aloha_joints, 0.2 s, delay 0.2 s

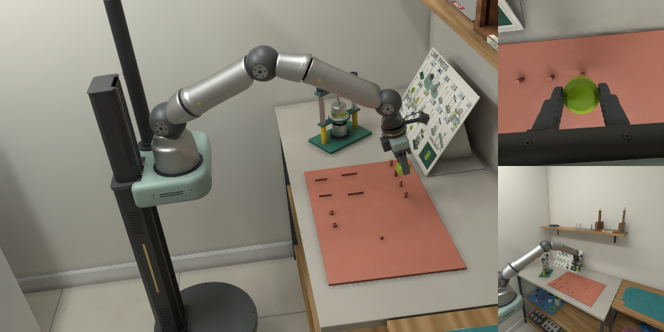R joints 20 55 7 63 -4 50 -13, 728 -191 124, 21 -1 -98, -2 -100 0, 41. Torso joints 590. Base. Camera 310 -1575 1086, -2 84 -54, 99 -6 -13
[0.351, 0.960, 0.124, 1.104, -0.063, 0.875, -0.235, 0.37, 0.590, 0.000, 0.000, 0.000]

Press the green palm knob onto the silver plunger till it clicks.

[0.218, 0.739, 0.112, 1.308, -0.065, 0.892, -0.088, 0.28, 0.590, 0.000, 0.000, 0.000]
